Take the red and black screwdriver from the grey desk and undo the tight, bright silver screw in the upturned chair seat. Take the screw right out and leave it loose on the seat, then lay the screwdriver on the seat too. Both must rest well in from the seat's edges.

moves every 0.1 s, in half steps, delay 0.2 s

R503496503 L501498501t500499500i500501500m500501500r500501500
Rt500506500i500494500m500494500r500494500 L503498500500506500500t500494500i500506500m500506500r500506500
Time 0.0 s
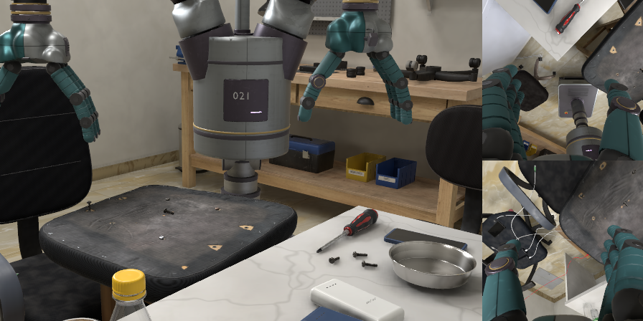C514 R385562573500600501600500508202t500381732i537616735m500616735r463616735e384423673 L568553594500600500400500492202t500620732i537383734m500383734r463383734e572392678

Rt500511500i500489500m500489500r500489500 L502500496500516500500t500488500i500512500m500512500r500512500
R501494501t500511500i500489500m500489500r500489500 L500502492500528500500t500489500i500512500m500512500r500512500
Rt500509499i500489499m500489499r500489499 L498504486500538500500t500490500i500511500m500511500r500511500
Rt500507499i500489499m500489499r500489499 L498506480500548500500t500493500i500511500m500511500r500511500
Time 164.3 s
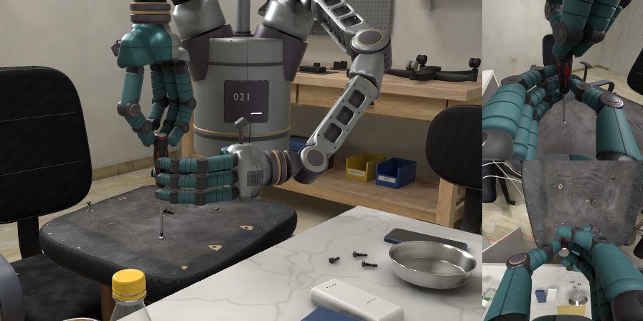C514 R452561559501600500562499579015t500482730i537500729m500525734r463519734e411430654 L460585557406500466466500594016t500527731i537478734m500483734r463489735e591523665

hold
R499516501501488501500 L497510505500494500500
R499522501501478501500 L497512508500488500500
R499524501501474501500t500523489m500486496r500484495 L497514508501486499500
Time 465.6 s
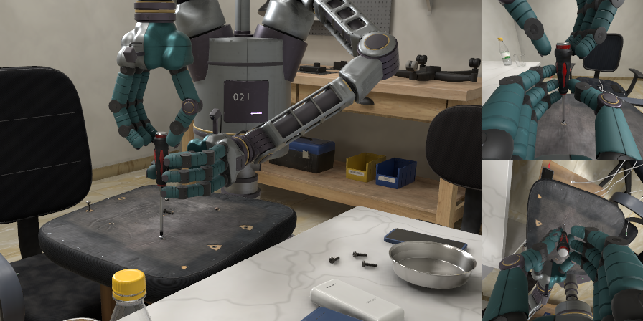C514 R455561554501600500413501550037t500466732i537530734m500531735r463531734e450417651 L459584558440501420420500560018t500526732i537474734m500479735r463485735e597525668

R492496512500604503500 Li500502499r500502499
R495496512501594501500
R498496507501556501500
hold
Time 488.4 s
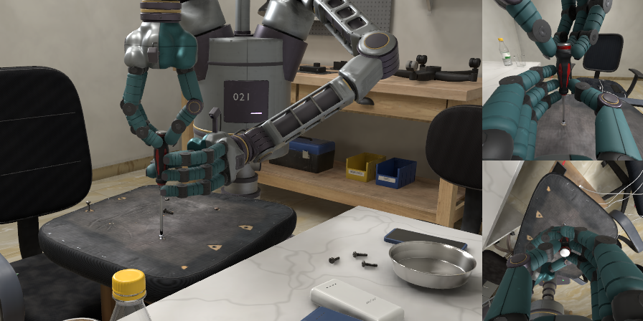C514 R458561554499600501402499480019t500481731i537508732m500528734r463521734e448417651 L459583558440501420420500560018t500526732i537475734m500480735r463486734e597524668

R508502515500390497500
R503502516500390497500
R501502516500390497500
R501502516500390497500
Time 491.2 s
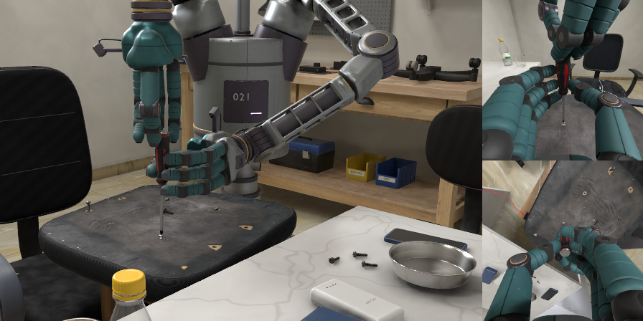C514 R453560556500600500499500600019t500482731i537507732m500529734r463522735e408437652 L459583558440501420420500560018t500526732i537474734m500480735r463486734e597524668

R500494518499578501500t500498500i500502500m500502500r500501500
R503494521500594500500t500498500i500503500m500502499r500502500
R505494517500596500500t500498499i500504500m500503499r500502499
R506494513500594500500t500488500i500516501m500509500r500508499e519486497
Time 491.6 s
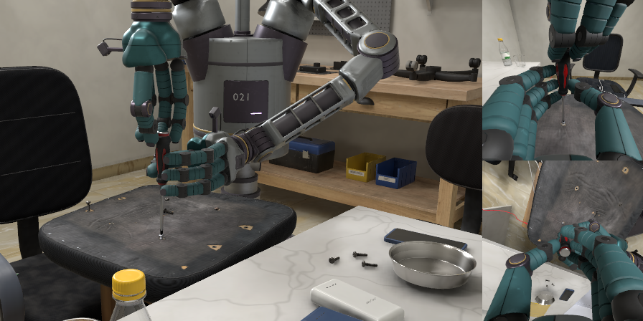C514 R453560558500600500540500591024t500479731i537509732m500531735r463525735e409431654 L459583559439501420420500561017t500525731i537474734m500480735r463485734e597524668

R511492509501596501500t500487500i500519502m500507500r500510499e522494494
R511494509503598500500t500490501i500517502m500504500r500507500e529492493
R514496506501596499500m500499500r500500501e533490492
R514494506500596500500i500504501m500497500r500497500e535490491
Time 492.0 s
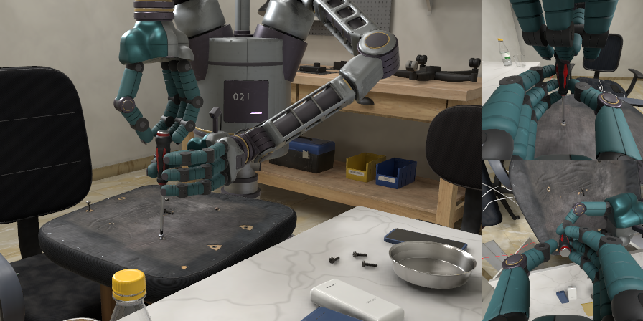C514 R454560561500600500592500540041t500469731i537524733m500538734r463533734e413426655 L459583558439501420420500561017t500525731i537474734m500480735r463485734e597524668

R514494504501598501500m500496500r500497500
R514496501501598499500m500495500
R513496499501598499500m500495500
R510494496500598500500
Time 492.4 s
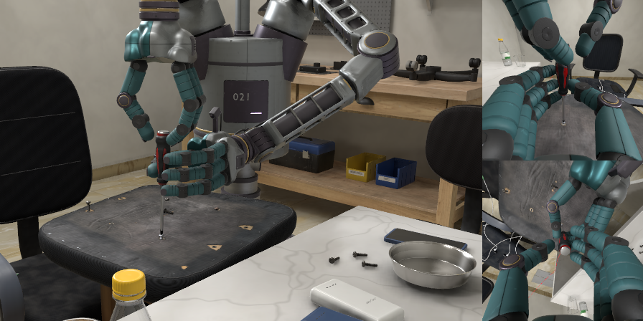C514 R457560561500600500594500466041t500466732i537531734m500535734r463532734e420421654 L459583559439501420420500561017t500525731i537474734m500480735r463485734e597524668

R512494495500600500500
R510496494500600500500
R508496491500602500500
R505496490500604500500e536510486
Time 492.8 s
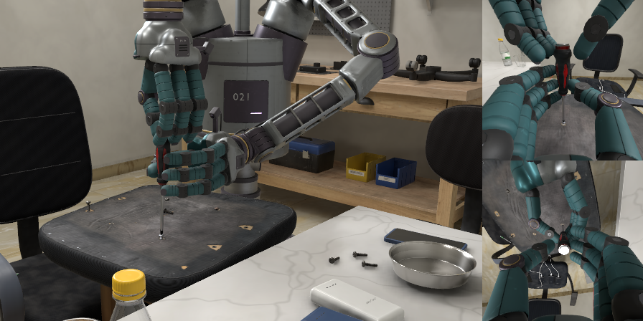C514 R459560560500600500544500410037t500466732i537531734m500531734r463531734e428418654 L459583558439501420420500561017t500525731i537474734m500480735r463485734e597524668

R502494490500604500500
R499496490500604500500
R498496489500606500500
R495496491500606500500
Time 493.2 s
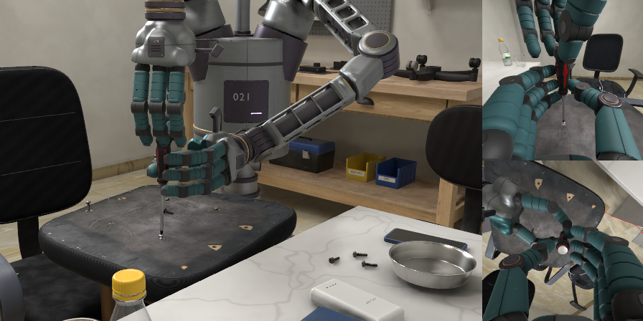C514 R459560557500600500456500410036t500466732i537531734m500531734r463531734e436418652 L459583558440501420420500560017t500525731i537474734m500480735r463485734e597524668

R493496493497606500500
R490496495499606501500
R489496499500606500500
R489496499500606500500e526506496
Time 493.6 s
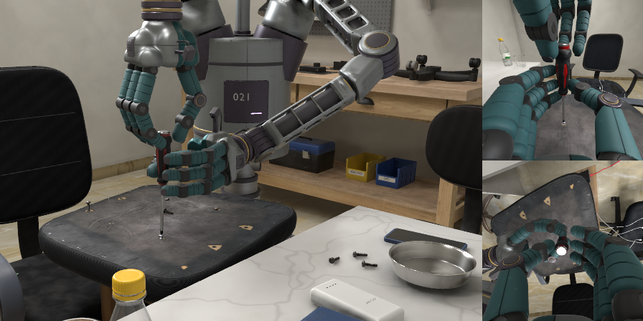C514 R458560555501600500408501462036t500466732i537531734m500531734r463531734e444417652 L459583558440501420420500560017t500525731i537474734m500480735r463486734e597524668

R486496502499606501500e527504497
R488496505499606501500e533502498
R491496508499606501500e536502498
R491496511500606503500
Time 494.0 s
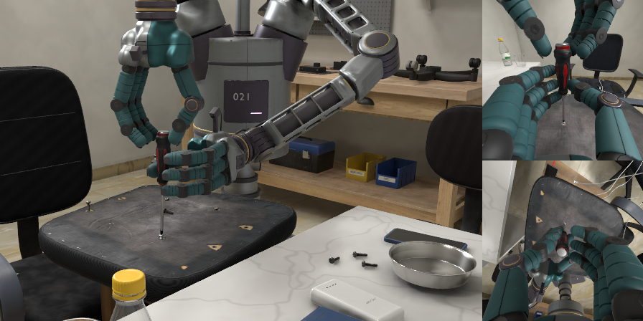C514 R455560555501600500414501551036t500466732i537531734m500531734r463531734e450416652 L459583558440501420420500560017t500525731i537474734m500480735r463486734e597524668

R492498512501606501500
R494496511501592501500 Lt500496499
R497494508500550503500
R500496506500514503500
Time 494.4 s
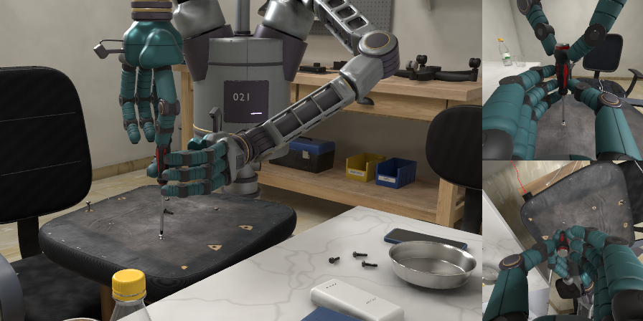C514 R453560556501600500469500595036t500466732i537531734m500531734r463531734e457415653 L459583558439501420420500561017t500525731i537474734m500480735r463486734e597524668

hold
hold
R505496503t500504500i500496500m500497500r500496500
R510496505t500505500i500495500m500496500r500495500
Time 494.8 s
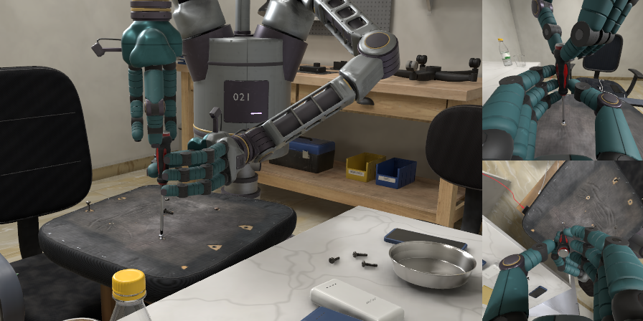C514 R453560557500600500483500598036t500466732i537531734m500531734r463531734e458414653 L459583558439501420420500561017t500525732i537474734m500480735r463486734e597524668

Ri500495500m500496500e512510495
R503496503t500505500i500495500m500496500r500495500
Rt500505500i500495500m500496500r500495500
Ri500495500m500495500r500495500
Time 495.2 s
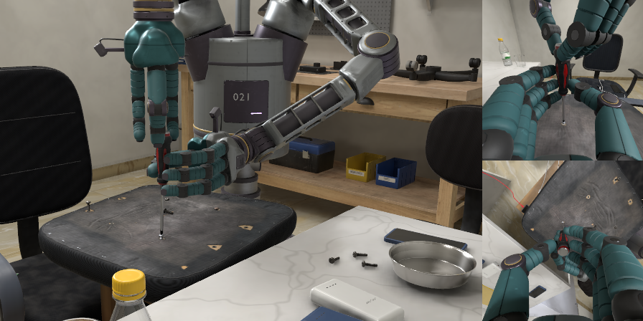C514 R454560557500600500482500598028t500471732i537526735m500527734r463527734e460414653 L459583558439501420420500561017t500525732i537474734m500480735r463486734e597524668

Rt500501500i500495500m500501500r500495500
Rt500499500i500495500m500501500r500495500
Ri500495500r500495500
Ri500495500r500495500
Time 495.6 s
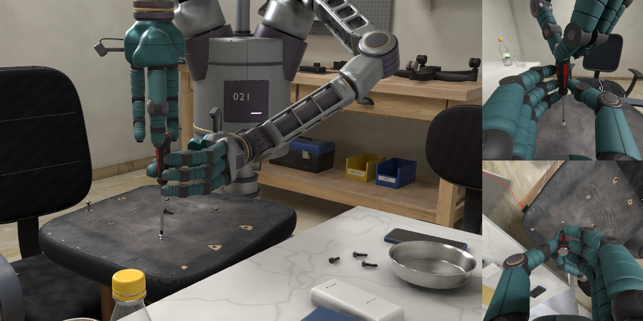C514 R454560557500600500482500598025t500474732i537520735m500526735r463521735e460414653 L459583558439501420420500561017t500525732i537474734m500480735r463486734e597524668

Ri500495500r500500499
Ri500495500r500501500
R500500503i500495500e507514493
R501502501500492500500t500501500i500500499m500499500e509518492
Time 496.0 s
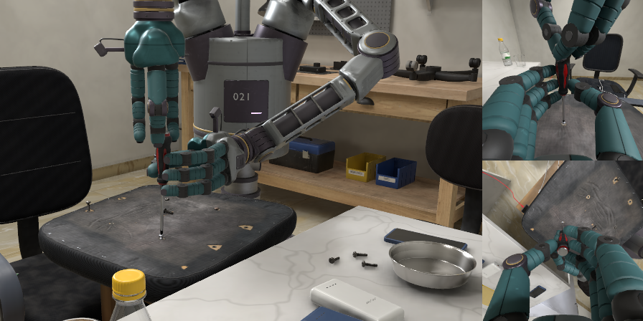C514 R454560557500600500482500598026t500472732i537514735m500527735r463518734e460414653 L459583558439501420420500561017t500525732i537474734m500480735r463486734e597524668

R506502497500454500500t500505498i500499499m500497499r500497499e494520490
R506500492500412500500t500509497i500498498m500495498r500495498
R508498491500394500500t500511496i500496499m500493498r500494498
R510496494499392499500t500510496i500496498
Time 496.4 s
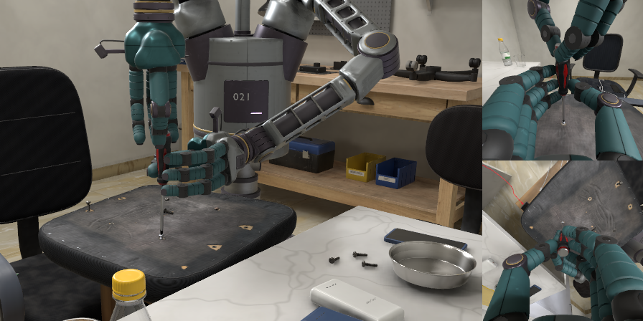C514 R454561556500600500459500591025t500474732i537512734m500527735r463518734e458416652 L459583559440501420420500560017t500525732i537474734m500480735r463486734e597524668

R513496496499392499500i500497499m500492498
R511496498497392500500t500509497r500495499
R513494499499392499500
R513494502499392499500
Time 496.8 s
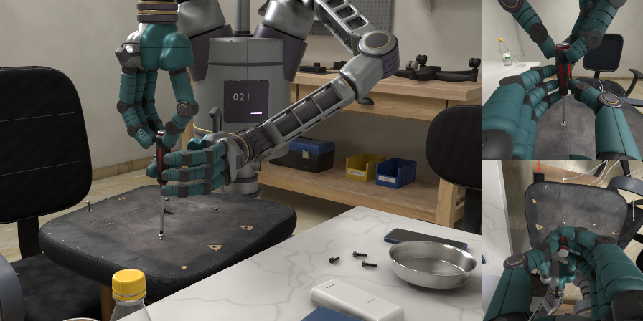C514 R457561555499600501405499531022t500476731i537508732m500526734r463517734e452417651 L459583558440501420420500560017t500526732i537475734m500480735r463486734e597524668

R512496505497392497500
R512496508500392497500
R509496510500392497500e456518493
R509496510500392497500e453518496
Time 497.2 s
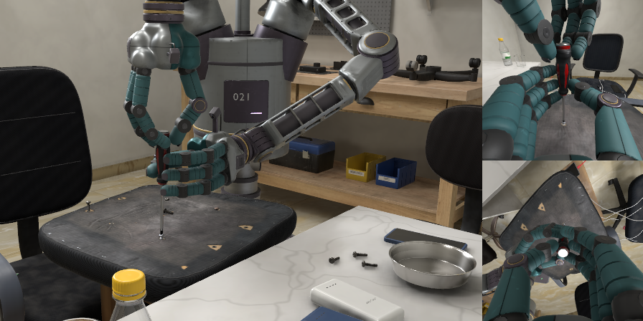C514 R459561555499600500413499451022t500476731i537507732m500525735r463516734e445417652 L459583558440501420420500560018t500526732i537475734m500480735r463486734e597524668

R504496513500392497500
R502496514500392497500
R501496516500394497500
R496496514501396499500
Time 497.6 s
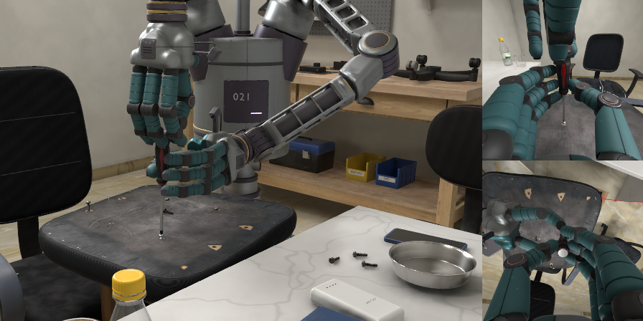C514 R460561557499600500478500402022t500475731i537507732m500525735r463515734e436418652 L459583558440501420420500560018t500526732i537474734m500480735r463486734e597524668

R496496514501396499500
R494496511500396500500
R490496509500398500500
R491496508501400499500 L501494504
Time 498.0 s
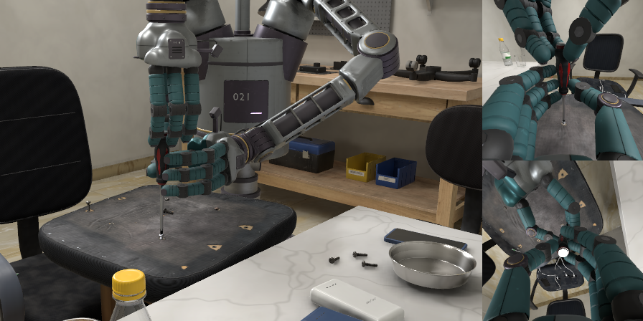C514 R460561559500600500556500417022t500476731i537507732m500525735r463516734e428419653 L459583558440501420420500560018t500526732i537474734m500480735r463486734e597524668

R490496506501400499500e461534495
R489496502500402500500e463534495
R489498502500402500500
R492496500500402500500
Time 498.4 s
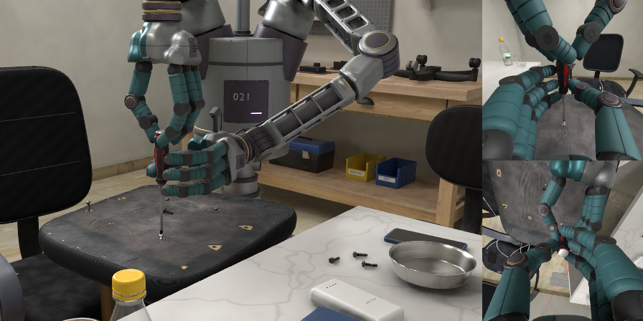C514 R457561560500600500598500480021t500476731i537507732m500525735r463516734e419423654 L459583559440501420420500560018t500526732i537474734m500480735r463486734e598524668

R493498498500404500500
R493498495500406500500
R495496494500406500500
R497496494500406500500
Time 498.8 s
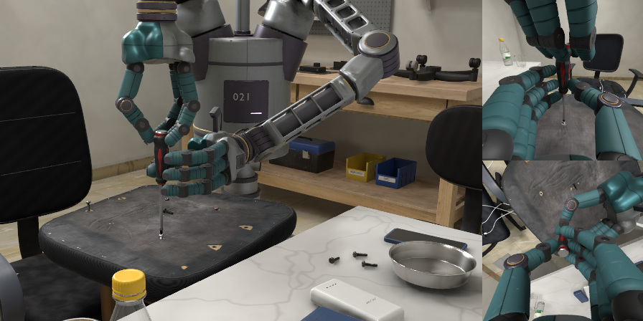C514 R454561560500600500586500551021t500476731i537507732m500525735r463516734e414427654 L459583559440501420420500560018t500526732i537474734m500480735r463486734e598524668

R499496493500406500500e484542491
R500496492499406499500 Le497506503
R500498492499414499500t500510496i500499500m500492497e486542491
R500498494497450500500 Li500504499m500502500r500501500
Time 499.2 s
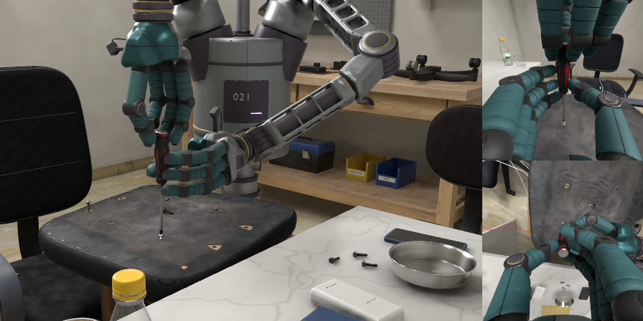C514 R453560558500600501530500595021t500476731i537507732m500526735r463516734e409434653 L459583558440501420420500560018t500526732i537474734m500479735r463486734e598524668

R501498499499486501500
hold
hold
R503494503499504499500t500506498m500494498r500496499
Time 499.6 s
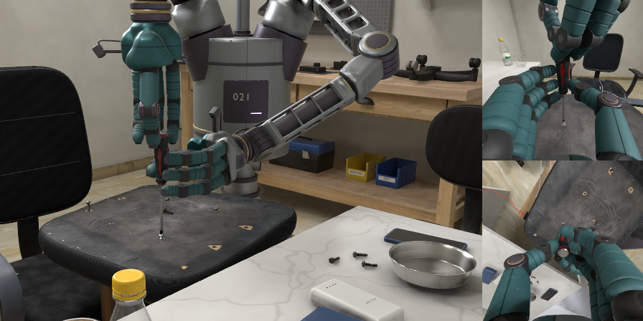C514 R453561556500600500499500600021t500476731i537506732m500526735r463516734e408436652 L459583558440501420420500560018t500526732i537474734m500479735r463485734e598525669

R501494504499514499500t500502500m500498500r500499500
R502492509499546501500t500499500i500501500m500501500r500501500
R504490513499578501500t500499500i500502500m500501500r500501500e511488498
R505490514500592500500t500498499i500503500m500502499r500502499
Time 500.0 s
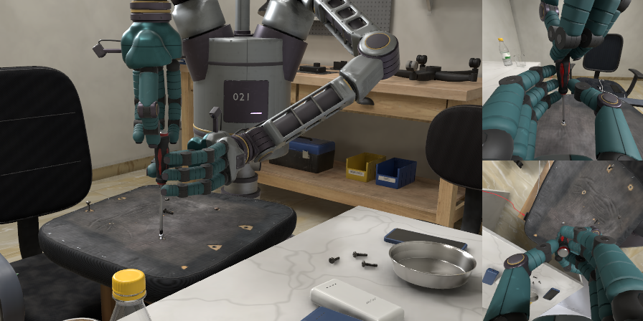C514 R453561557501600500508500600023t500476732i537506732m500526735r463517735e409434653 L459583559440501420420500560018t500525732i537474734m500479735r463485735e598524669

R505492514501594499500t500498499i500503500m500502499r500502499
R506494513501596499500t500494500i500510501m500506500r500508500
R509494510501596501500t500491500i500519502m500509500r500512500
R511496509501598501500i500519502m500505500
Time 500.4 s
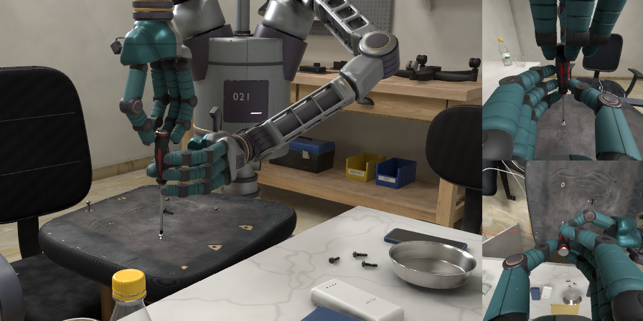C514 R454560559501600500570500571028t500473731i537509732m500529734r463520734e411428654 L459583559439501420420500561018t500525732i537474735m500479736r463485735e598524669

R514496506501598501500t500497500i500514501m500501500e529494493
R511494506501598499500i500507501m500497500r500502500e527496492
R512494505501596499500m500496500e533494492
R514494501500596500500e537494491
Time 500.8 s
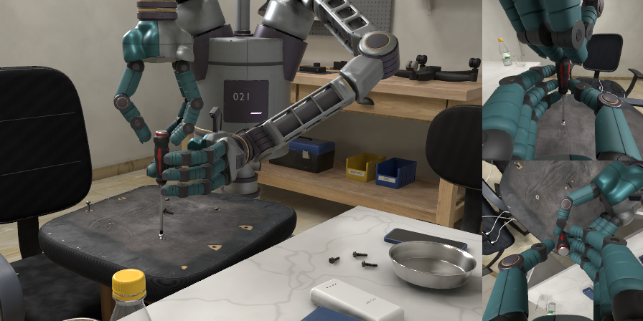C514 R456560560500600500600500504041t500465731i537529734m500535734r463531734e416424654 L459583559439501420420500561018t500525732i537474735m500479736r463485735e598524668

R514496498501598501500e539498489
R513496496501600499500
R512496495501600499500
R509496495500600500500
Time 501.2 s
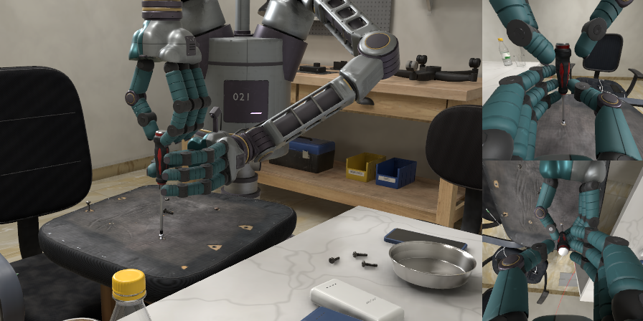C514 R458560560500600500575500434037t500466731i537531735m500531734r463531734e424420654 L459583559439501420420500561018t500525732i537474735m500479736r463485735e598524669

R509494492500602500500
R505494490500604500500
R502496490500604500500
R499498490500604500500
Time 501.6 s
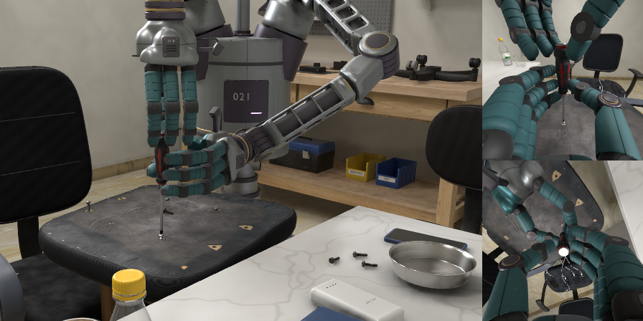C514 R460560558501600500505500400037t500466731i537531735m500531734r463531734e433418653 L459583559439501420420500561018t500525732i537474735m500479736r463485735e598524669

R498496489500606500500e532512490
R495494491499606501500e530510492
R492494494499606501500
R490496495499606501500
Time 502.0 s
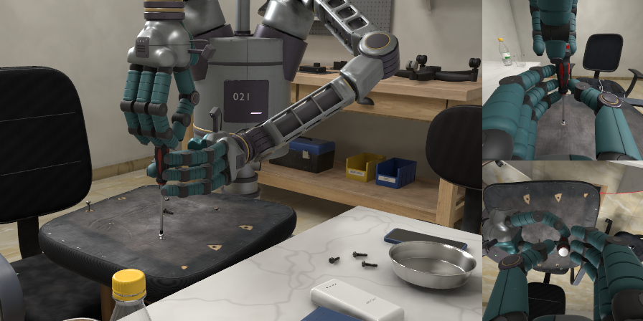C514 R459560555500600501424501435037t500466731i537531735m500531734r463531734e440418652 L459583559439501420420500561018t500525732i537474735m500479736r463485735e598524668

R489496497500606500500
R489496499500606500500
R487496504499606501500
R488496505499606501500
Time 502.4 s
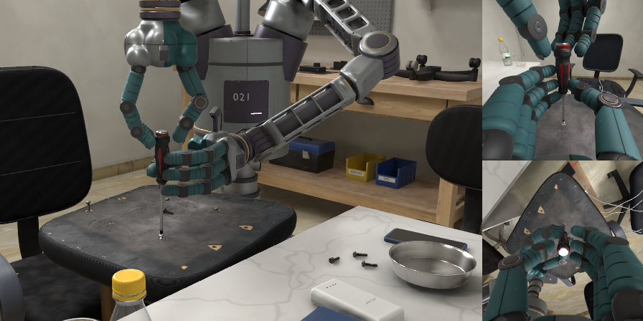C514 R457560554501600501400501502037t500466731i537531735m500531734r463531734e447418651 L459583559439501420420500561018t500525732i537474735m500479736r463485735e598524668

R488496508499606501500
R490496509500606503500
R494496511501606501500e536506498
R495496512501592501500e530506497
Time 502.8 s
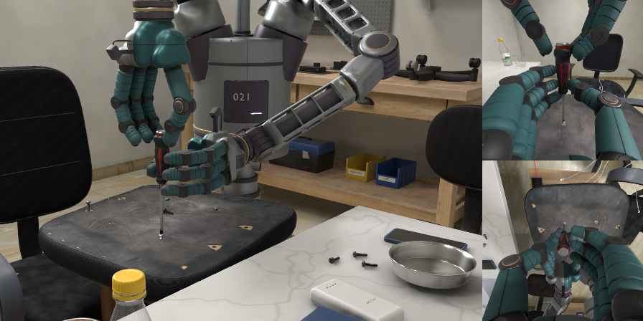C514 R454560555501600500442501582037t500466731i537531735m500531734r463531734e454416652 L459583559439501420420500561018t500525732i537474735m500479736r463485735e598524669

R497496508500550503500e520506498
hold
R500496503500498503500
hold
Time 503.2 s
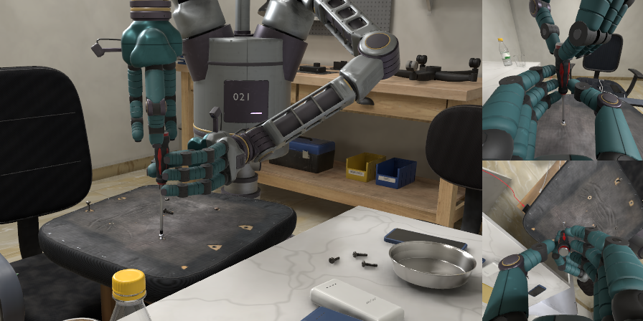C514 R453560556501600500483500599037t500466731i537531735m500531734r463531734e458414653 L459583559439501420420500561018t500525732i537474735m500479736r463485735e598524668

Rt500503500i500496500m500496500r500496500
Rt500504500i500495500m500495500r500495500
R501496504500500500500i500495500
Rt500504501i500495500m500495500r500495500
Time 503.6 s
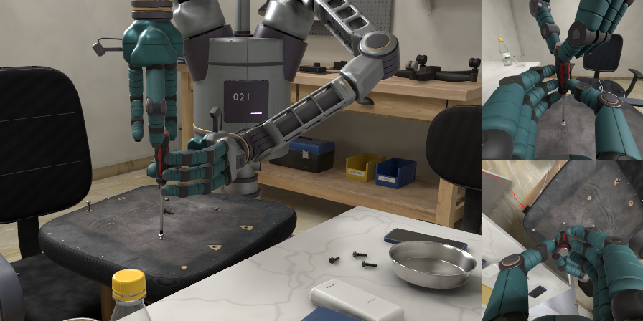C514 R453560556500600500482500598032t500468731i537528735m500529734r463529734e458414653 L459583559439501420420500561018t500525732i537474735m500479736r463485735e598524668

Rt500504501i500495500m500495500r500495500
Rt500504500i500495500m500501500r500495500
Rt500505500i500495500m500501500r500495500
Rt500505500i500495500r500495500
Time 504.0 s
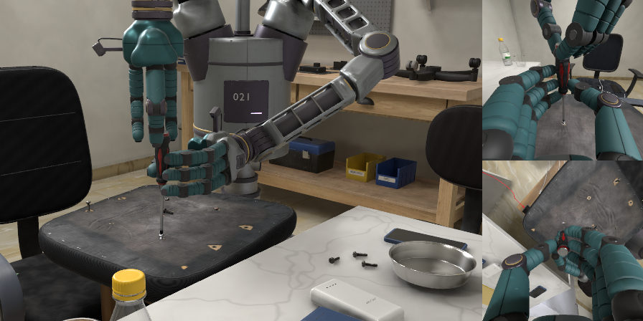C514 R453560556500600500482500598025t500472732i537522735m500525735r463523734e458414653 L459583558440501420420500560018t500525732i537474735m500479736r463485735e598524668

Rt500505500i500495500r500495500
Rt500500499i500495500r500499500
Rt500499500i500495500
Ri500495500
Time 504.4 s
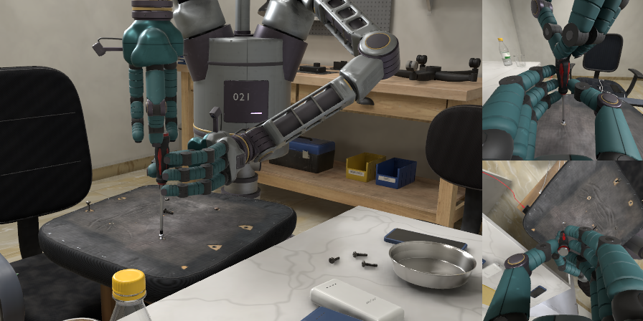C514 R453560556500600500482500598024t500475732i537516735m500527735r463520735e458414653 L459583559439501420420500561018t500525732i537474735m500479736r463485735e598524668

Ri500495500
Rt500502500i500499500m500499500r500499500
Rt500506498i500499499m500496499r500497499
Rt500511496i500497498m500494498r500494498
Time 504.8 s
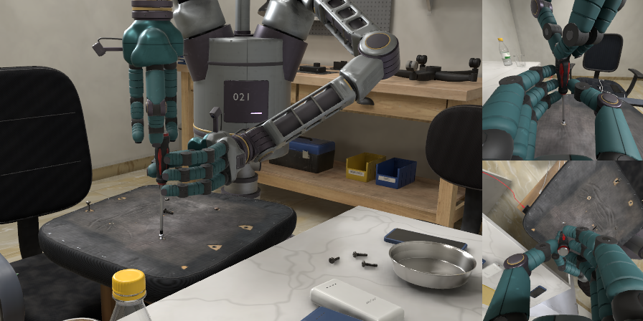C514 R453560556500600500482500598025t500474732i537511735m500527735r463520735e458414653 L459583559439501420420500561018t500525732i537474735m500479736r463485735e598524668

R501498501t500512495i500496497m500493497r500493497
R501500501
R501502501500490500500t500511496i500497499m500492498r500493498e515520490
R503502497500458500500e509522489
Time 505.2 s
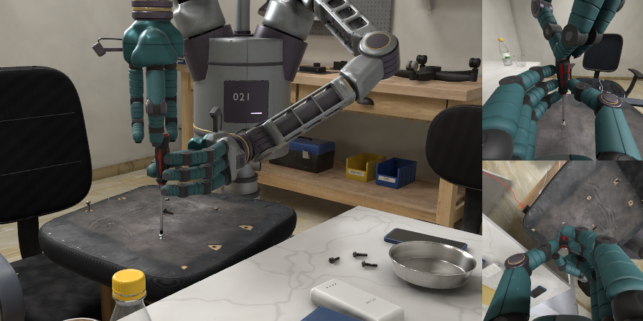C514 R453560556500600500482500598021t500477731i537508732m500526734r463519734e458415653 L459583559439501420420500561018t500525732i537474735m500479736r463485735e598524668

R507502496500430500500r500493498
R509502495499414501500
R510502494499402501500
R512502495499392499500
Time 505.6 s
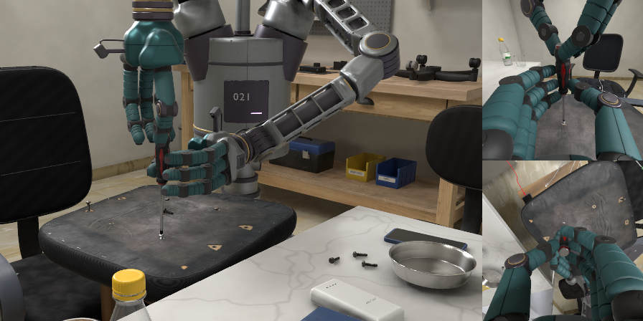C514 R454560555500600500441500581020t500478731i537507732m500526735r463519734e457416652 L459583558440501420420500560018t500526732i537474734m500479735r463485735e598524669

R513502496499390499500
R514502501499390499500 L500496503
R517502504499390499500
R514502506499390499500
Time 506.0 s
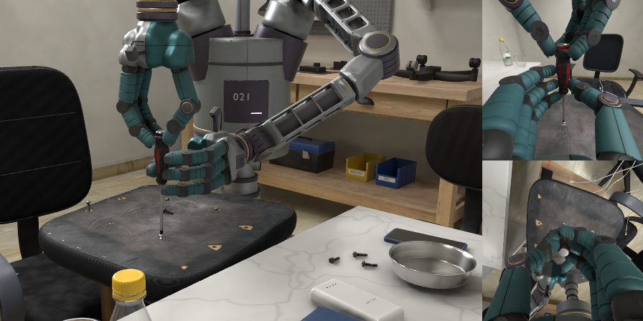C514 R457560554500600501401500511020t500478731i537507732m500526735r463518734e450418651 L459583558440501420420500560018t500526732i537474734m500479735r463485734e597525668

R514502509499390499500
R512502511499390499500e458512498
R509502513499390499500
R506502516500392497500
